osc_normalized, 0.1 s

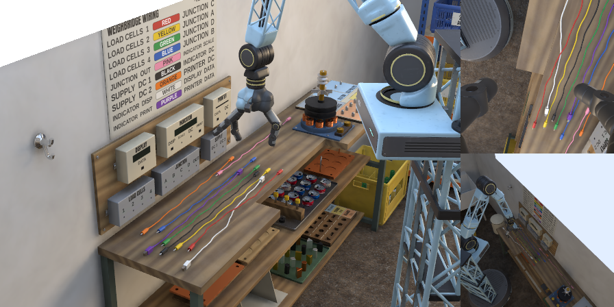R 476 -187 1113, 0 0 -100, 94 -33 -1, 90, tips 0 -59 176, 30 123 159, 0 55 178, -30 123 159. Base. Camera 536 1766 2041, 1 -89 -45, -100 -1 1

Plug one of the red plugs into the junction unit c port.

[-0.044, -0.072, -0.039, -0.012, -0.001, -0.115, -0.05, 0.000, 0.022, -0.001, 0.000, 0.000, 0.000, 0.000, -0.010, 0.002, 0.000, 0.000, 0.000, 0.000, 0.000, 0.000]
